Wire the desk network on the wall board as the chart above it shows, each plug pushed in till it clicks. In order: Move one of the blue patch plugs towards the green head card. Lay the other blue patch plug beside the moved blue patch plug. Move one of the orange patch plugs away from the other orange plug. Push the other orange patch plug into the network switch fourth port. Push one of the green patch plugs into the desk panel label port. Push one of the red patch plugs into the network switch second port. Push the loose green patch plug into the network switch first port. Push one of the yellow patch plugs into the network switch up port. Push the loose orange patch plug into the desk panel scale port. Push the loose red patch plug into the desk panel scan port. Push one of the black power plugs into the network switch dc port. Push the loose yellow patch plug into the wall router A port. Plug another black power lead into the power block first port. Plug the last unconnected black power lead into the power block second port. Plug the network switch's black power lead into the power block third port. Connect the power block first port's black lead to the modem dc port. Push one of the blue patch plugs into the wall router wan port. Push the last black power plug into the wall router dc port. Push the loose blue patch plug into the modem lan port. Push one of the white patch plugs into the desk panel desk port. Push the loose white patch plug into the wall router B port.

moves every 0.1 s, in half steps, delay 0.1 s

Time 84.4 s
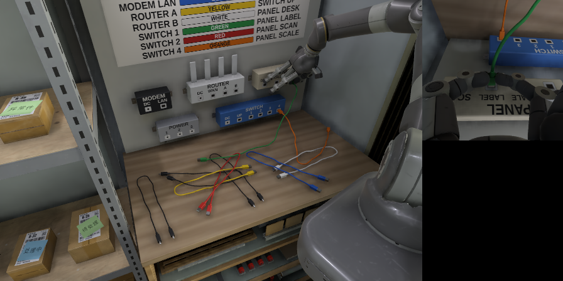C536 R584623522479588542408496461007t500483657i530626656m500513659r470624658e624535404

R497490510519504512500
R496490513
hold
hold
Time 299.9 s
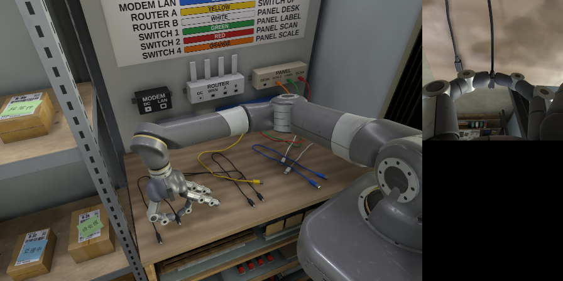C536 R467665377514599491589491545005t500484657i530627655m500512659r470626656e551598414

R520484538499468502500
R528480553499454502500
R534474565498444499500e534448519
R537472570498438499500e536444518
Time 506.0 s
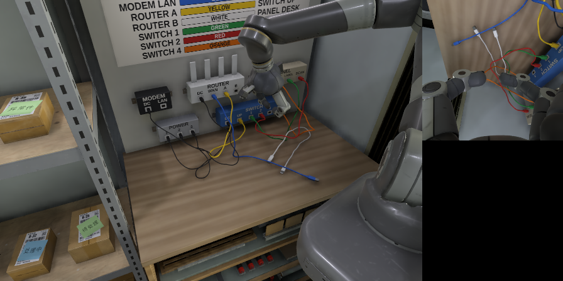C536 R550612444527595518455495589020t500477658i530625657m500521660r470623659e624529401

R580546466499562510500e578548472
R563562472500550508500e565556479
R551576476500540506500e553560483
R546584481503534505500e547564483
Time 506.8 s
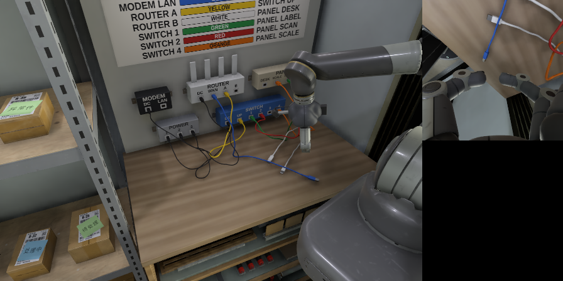C536 R578642431520598501529493595020t500477658i530625657m500521660r470623659e652555390

R537576482503528505500e535560469
R530562484503524503500e525548474
R522542490504516501500e517532480
R513524493502510501500
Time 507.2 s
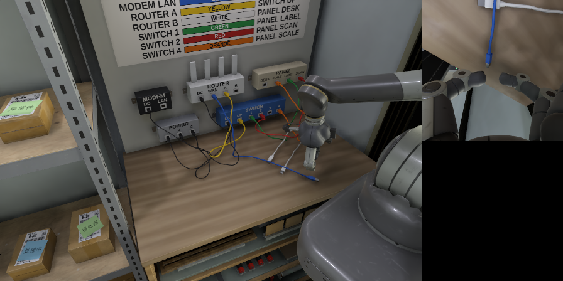C536 R586658427517599500550492586020t500477658i530625657m500521660r470623659e660568383

hold
hold
hold
Ri500498502
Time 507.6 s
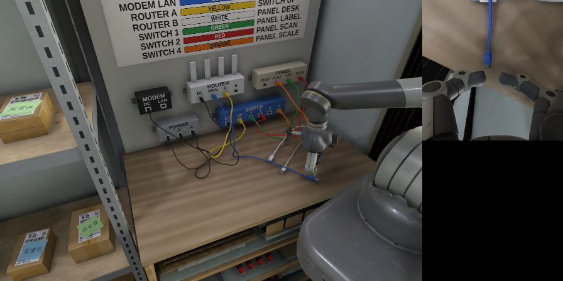C536 R588661427517599500553491584020t500477658i530626656m500521660r470623659e661570382

R500494500t500501499m500498499r500502498
R499486502t500504498i500494505m500493497r500499500
R499472504t500502499i500498502m500497499r500502498
R498458506t500505498i500495504m500493497r500499500
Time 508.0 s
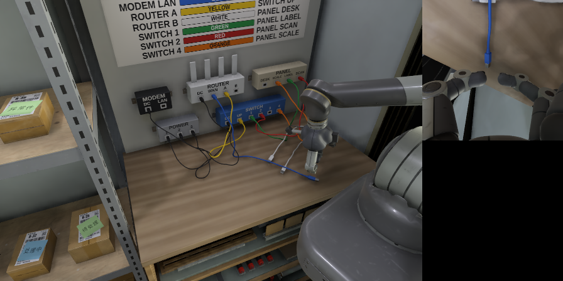C536 R588659427517599500553491584015t500479657i530623658m500517658r470620661e661569382

R500454508501508503500t500500501i500502499m500502502r500503497
R505462512501522504500m500503502e507496490
R508480513500532508500i500504497r500507494e513522485
R512502514503540509500i500501499
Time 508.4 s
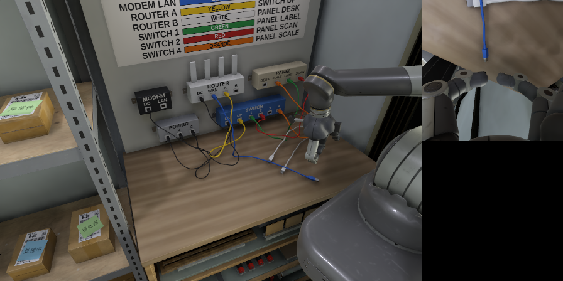C536 R588650429514599499562492578014t500480657i530624657m500518660r470618663e662565381

R511524512504536508500
R506542506501522504500
R501556503r500502498
R500562500502502501500e498544499
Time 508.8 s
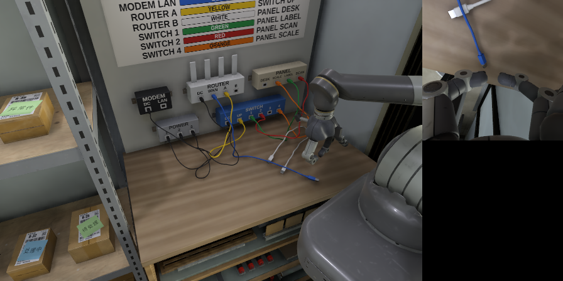C536 R590657431509600497578495562016t500479658i530624657m500519660r470624658e664573377

R500554500
R500538500
R500522500r500503497
hold
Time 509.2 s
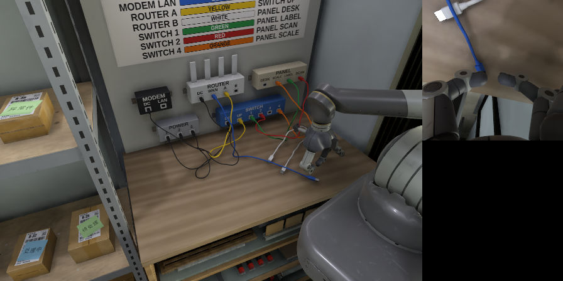C536 R590667431508600498579495562016t500479658i530624657m500519660r470622659e664581377

hold
hold
R500508500
R500518500
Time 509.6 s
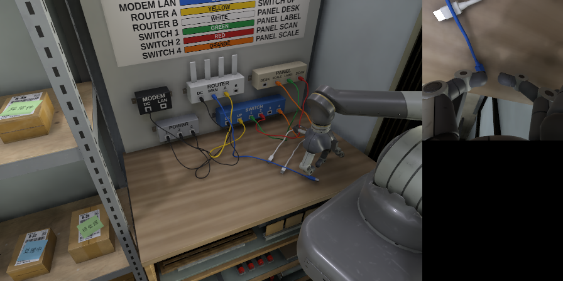C536 R590668431508600498578494562016t500479658i530624657m500519660r470622659e664581377

R498520499
R498514499
R497510497500498500500
R497508495500496500500
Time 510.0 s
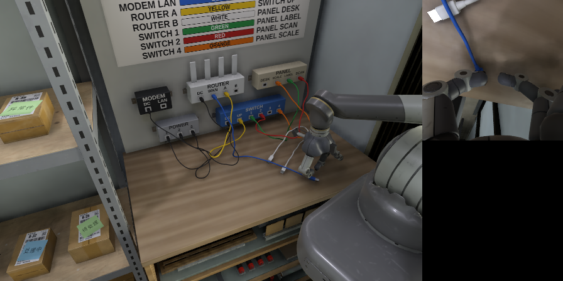C536 R590672431508600498578495562016t500479658i530624657m500519660r470622659e664583378

R496504492500492500500
R493500489500492500500
R491502489500492500500t500499501
R493502489500490500500e501506498
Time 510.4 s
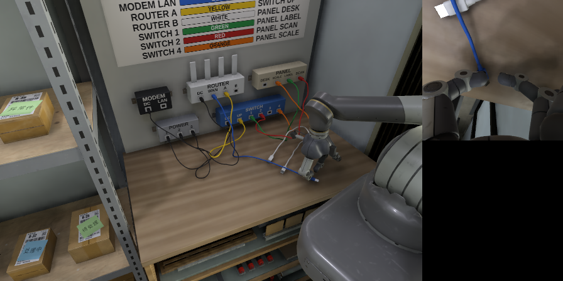C536 R588673429508600499575495566016t500480657i530624657m500519660r470622659e664583378

R494502492500490500500e501506498
R494504492500492500500
R494504492500494500500
R494502494500496500500
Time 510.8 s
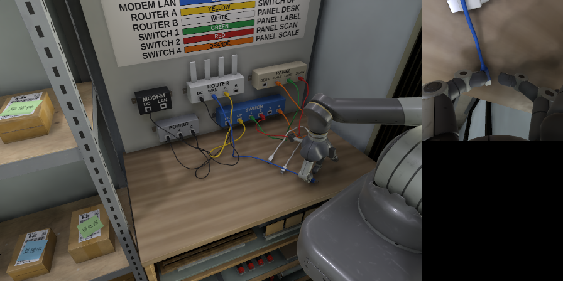C536 R587673427509600499570495571016t500479658i530624657m500519660r470622659e664583378

R497500497
hold
hold
R499502497500494500500t500502499m500498499r500502498
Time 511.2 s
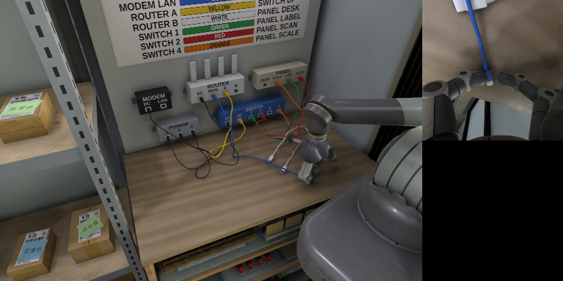C536 R586674427509600499569495572016t500479658i530624657m500519660r470622659e663583378

R495504496500488500500t500505498i500496504m500492497r500499500
R494504498498484499500t500502499i500500501m500497499r500502498
R494502500499482497500t500506497i500495504m500492496r500500499
R494500498499484497500t500499501i500501498m500503502r500503497
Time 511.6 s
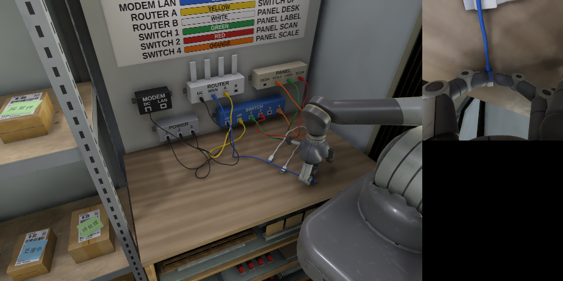C536 R586674426509600499562495579009t500482657i530623658m500514658r470619662e663582379

R493502496499488497500i500503497m500503502
R493504496499492496500t500498502i500505496r500507494
R494508498500494494500i500505496r500508493
R496510499500498494500i500505496
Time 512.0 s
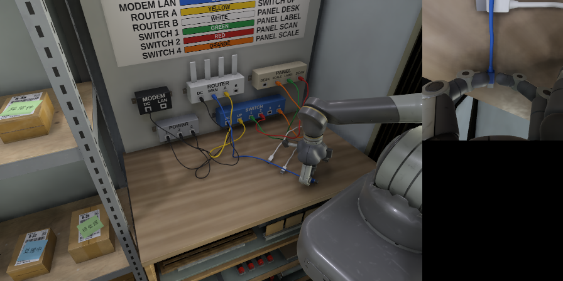C536 R584675426512599500554493584009t500483656i530621660m500516660r470619662e661580382

R498512499500500494500t500497503
R500514500t500496504r500504496
R500514500t500494505
R500512500501500498500t500493506
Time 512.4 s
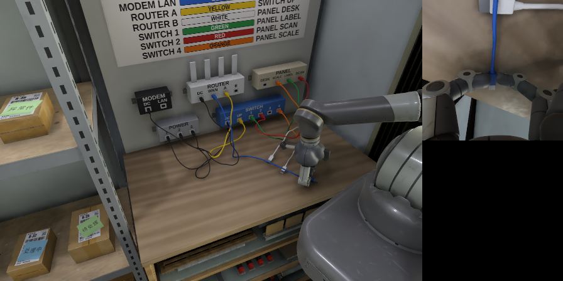C536 R584675425515599500554492584007t500485654i530625657m500516660r470622659e659579385

Rt500492507r500504496
Rt500491508
Rt500490509
Rt500490510
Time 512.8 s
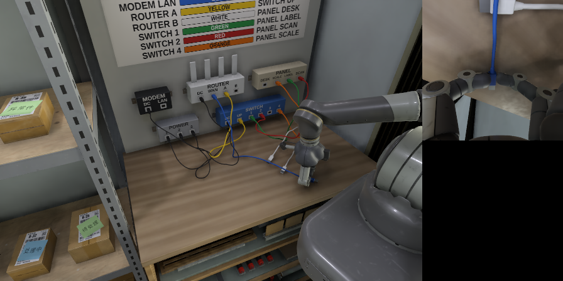C536 R584675425516599500553491584008t500485654i530625657m500516660r470622660e658579385

Rt500489510
Rt500488510
R500512500t500488510
Rt500487510
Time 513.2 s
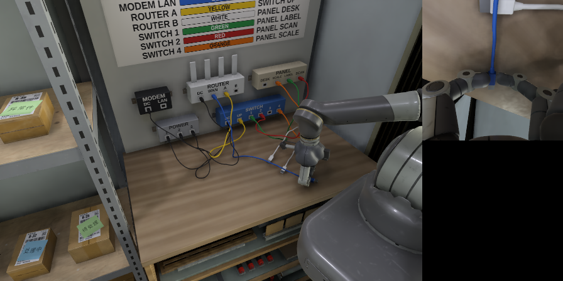C536 R584675425516599500553491584009t500484655i530625657m500516660r470622660e658578385

R499514497t500487510
R499516497t500487511
R501518498t500486511
hold
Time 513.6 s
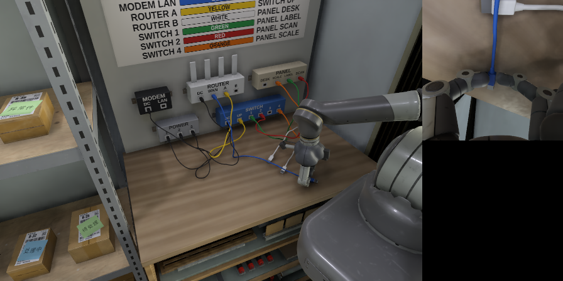C536 R583675425516599500553492584012t500481658i530625657m500516660r470622660e658578386

Rt500497502
Rt500499501
Rt500500501
Rt500501500
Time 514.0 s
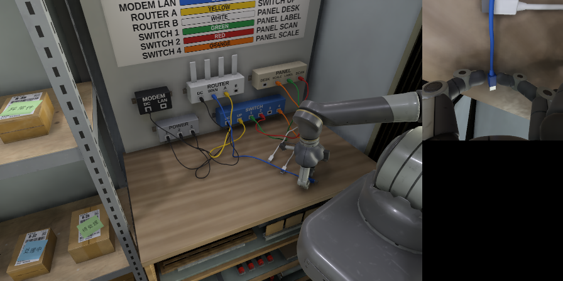C536 R583676425516599500553492584016t500477661i530625657m500516660r470622660e658579385

hold
Rt500502500
Rt500502500
R501502503t500502500
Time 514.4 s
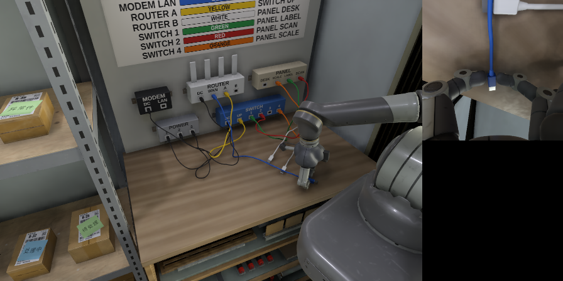C536 R583676425516599500553492584014t500479659i530625657m500516660r470622660e658579386

R501498503t500502500
R501496503t500502500e501506498
R500496500t500502499e501506498
hold
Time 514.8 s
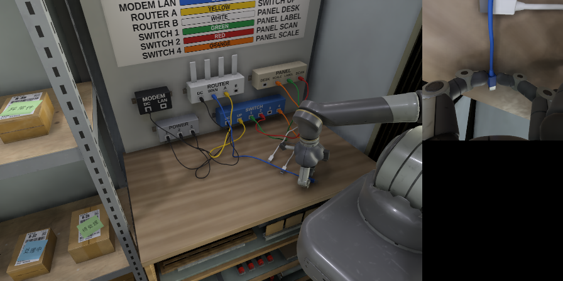C536 R584676425516599500553491584012t500480660i530625657m500516660r470622660e658580385

R500504500
R500506500t500500499
R500506500
Rt500500499
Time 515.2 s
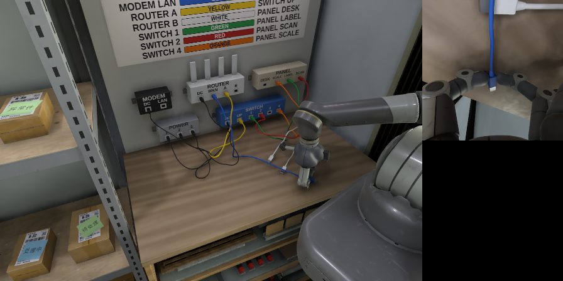C536 R584677425516599500553491584012t500481658i530625657m500516660r470622660e658580385

hold
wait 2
Rr500503497
Rt500508496i500497503m500487494r500501499
Rt500516491i500493506m500476485r500498502
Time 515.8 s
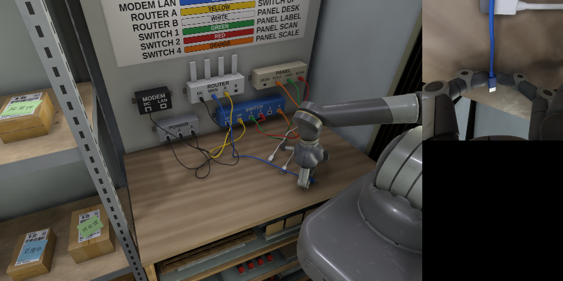C536 R584677425516599500554491584012t500481658i530625657m500517660r470622660e658580385

Rt500520487i500493506m500470478r500494505
Ri500492506m500472480r500492506
R500496500t500520487i500492506m500471480r500492506
R500486500t500520488i500492506m500471481r500494505
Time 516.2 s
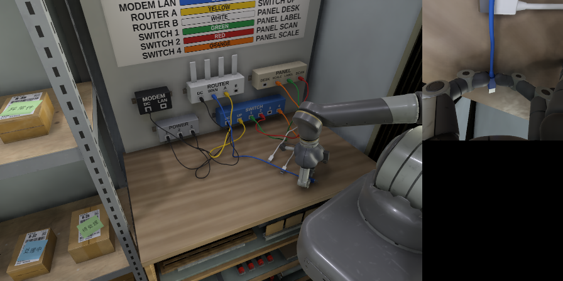C536 R584677425516599500554491584007t500483657i530618663m500514658r470616665e658580385

R500470500i500492505r500494504
R500452500i500492505r500496503
R498450499i500492505r500498501
R500460500t500519487i500492505m500470480e504480499
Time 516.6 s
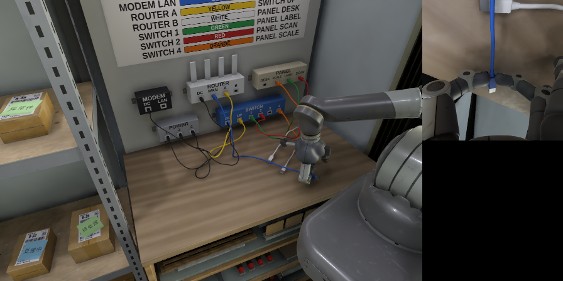C536 R584670425516599500554491584007t500484657i530607670m500514659r470606671e659576385

R500476500
hold
hold
hold
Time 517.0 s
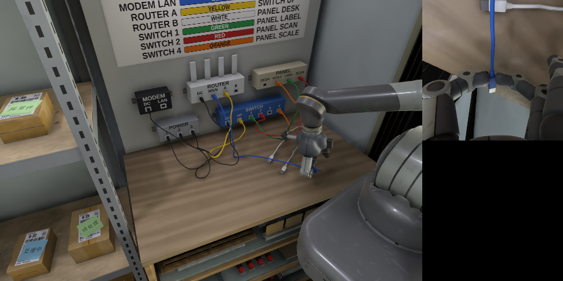C536 R584665425516599500554491584007t500484657i530600675m500514659r470603673e659573384

hold
Ri500510494r500508495
Ri500517489
Ri500518488r500508495
Ri500515488r500508494
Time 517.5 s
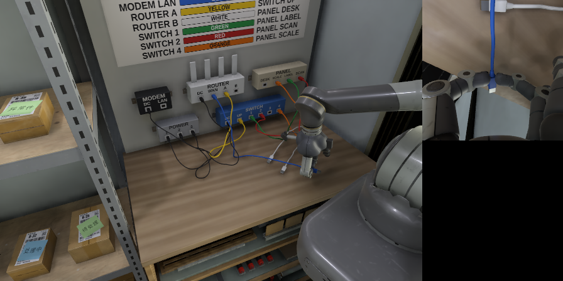C536 R584665425516599500554491584007t500484657i530611668m500514659r470609670e659573385

Ri500512490r500508494
hold
Ri500507494r500507494
Ri500503497r500507494
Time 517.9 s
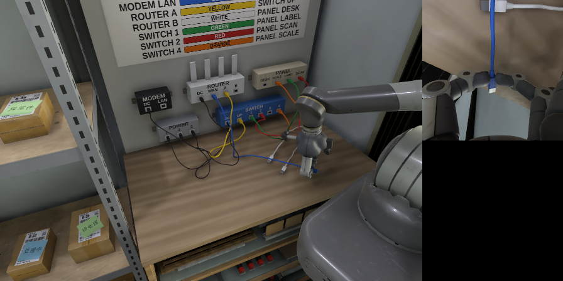C536 R584665425516599500554491584007t500484657i530624657m500514659r470616665e659573385

hold
hold
R492486500500498500500
R482468498500496500500
R467448498500492500500
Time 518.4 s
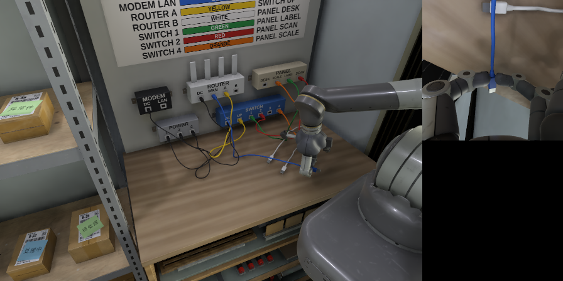C536 R582662425516599500553491585007t500484657i530624658m500514659r470618663e659572385

R457430497498488499500e478462524
R451420497498484499500e470460528
R444420497500480500500e465458531
R432432498500472500500
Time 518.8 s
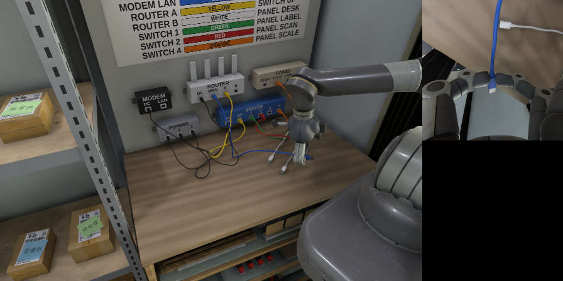C536 R573647425516599502543491590007t500484657i530623658m500514659r470618663e654564390

R421448496498462499500
R411462497498452499500
R404470499499444502500e431478547
R402476499499442502500e429484545
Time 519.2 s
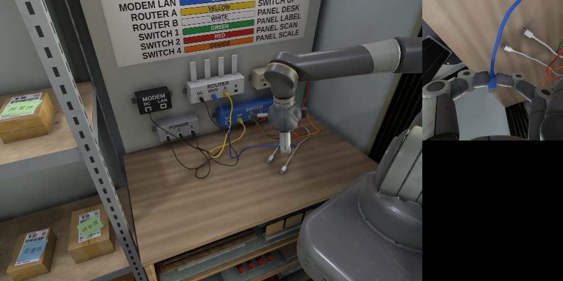C536 R554635424515599507512491599007t500484657i530623658m500514659r470618663e642554400

R401476496499440502500e424482541
R400476498500440500500e425478537
R400476498500440500500e420482534
R400476498499442502500
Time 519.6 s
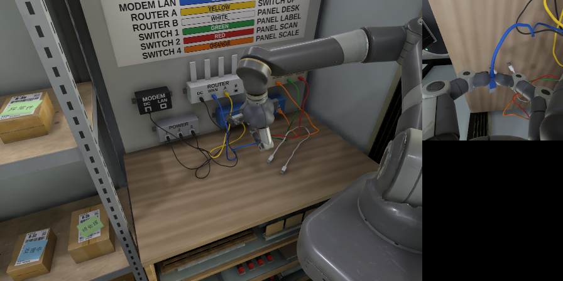C536 R532630424511599512466492594007t500484657i530623658m500514659r470618663e624550409

R402476499501442503500
R403474503501440503500
R403472509501440503500e435492515
R406470525503440505500
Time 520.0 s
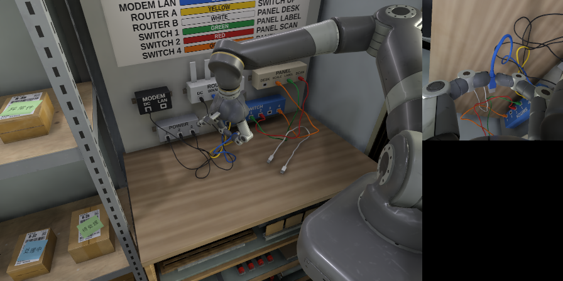C536 R509624424504599516427492568007t500484657i530623658m500514659r470618662e606544414

R407468542506440508500
R406474552508438509500e453504508
R407484557505438510500e455518511
R405494563505438512500e457528512
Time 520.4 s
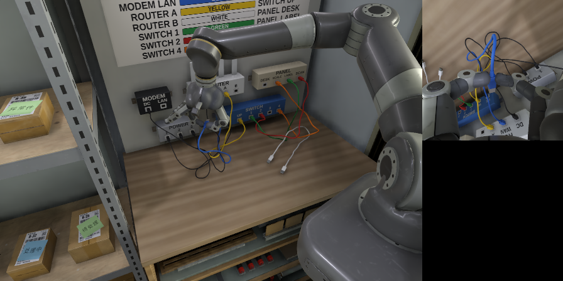C536 R487618433491598518404487526007t500484657i530623658m500514659r470619662e593543417

R404500564505436512500e452536512
R409510562505438512500e450540512
R414516561503444511500e445546510
R428520561501458509500
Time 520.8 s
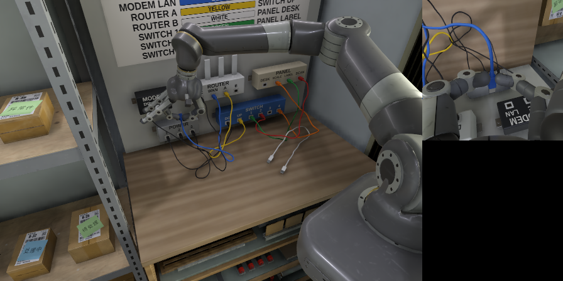C536 R466619447477597512405480478007t500484657i530623658m500514659r470619662e581550419

R445520560501472509500
R463516560502486507500
R476512555501496503500
R486510544e471518497
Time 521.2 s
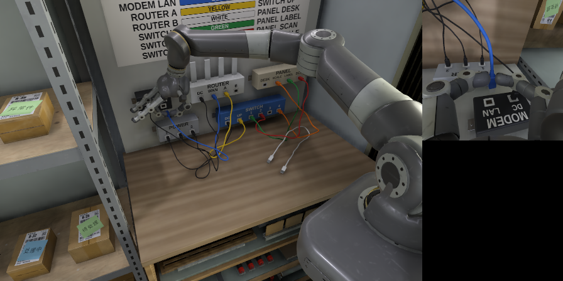C536 R454623459471595507411476460007t500484657i530623658m500514659r470619662e568557419

R492508527
R498502514
hold
R502500501
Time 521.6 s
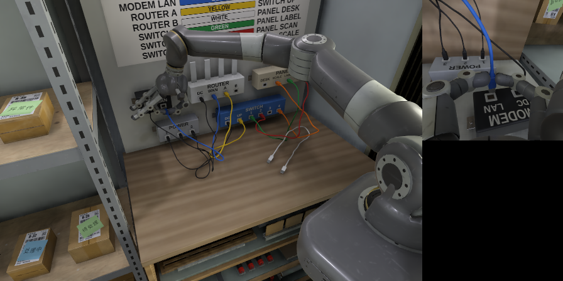C536 R452624465471595507411476460007t500484657i530623658m500514659r470619662e562559419

hold
hold
hold
hold
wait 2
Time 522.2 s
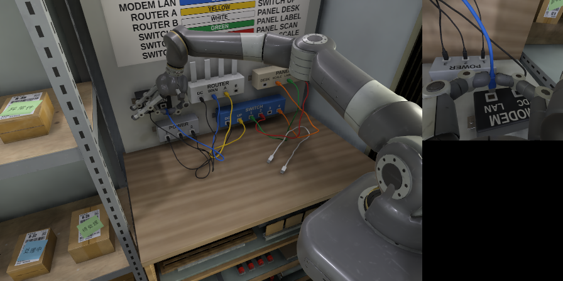C536 R452624465471595507411476461007t500484657i530624658m500514659r470619662e563559419

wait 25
R497498503500506500500
R494496506500510500500
R493496510
R496498513
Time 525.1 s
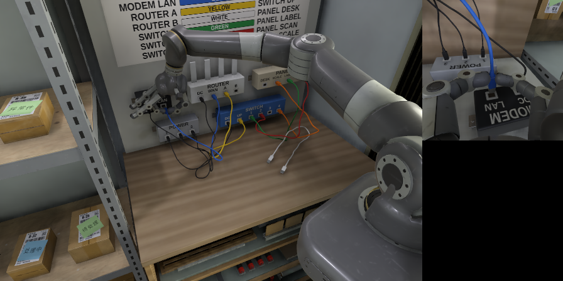C536 R452623466471595509410476465007t500484657i530624658m500514659r470619662e562559419

R496498511
R495500509
R496500507
R498500508504502501500
